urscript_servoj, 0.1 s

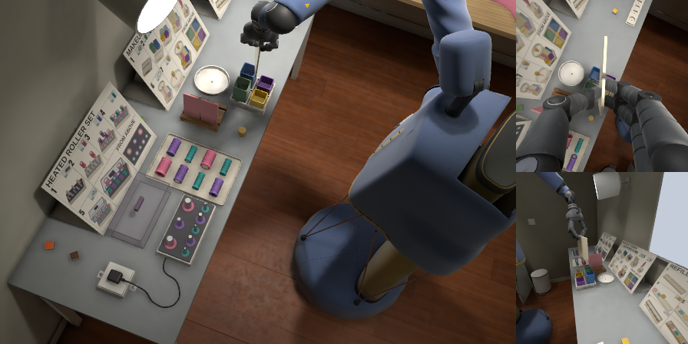R joints 144 0 -124 107 -70 33 -37, 687 25 359, 22 -34 -91, -79 -61 4, 0, tips 0 -10 176, 15 11 177, -15 11 177. Torso joints 583. Base. Camera 78 1014 1680, 21 -41 -89, -78 -62 10
servoj([2.5106, 0.0056, -2.1620, 1.8670, -1.2295, 0.5721, -0.6509])
rq_move(255)
set_thumb([0.000, -0.010, 0.176])
set_index([0.015, 0.011, 0.177])
set_middle([-0.015, 0.011, 0.177])
set_torso([0.583])
set_base([0.000, 0.000, 0.0000])

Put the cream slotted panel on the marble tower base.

servoj([2.4417, -0.0206, -2.1801, 1.8498, -1.2518, 0.5809, -0.4959])
set_thumb([0.000, 0.009, 0.166])
set_index([0.015, -0.003, 0.171])
set_middle([-0.015, -0.003, 0.171])
set_base([0.000, 0.000, 0.0002])
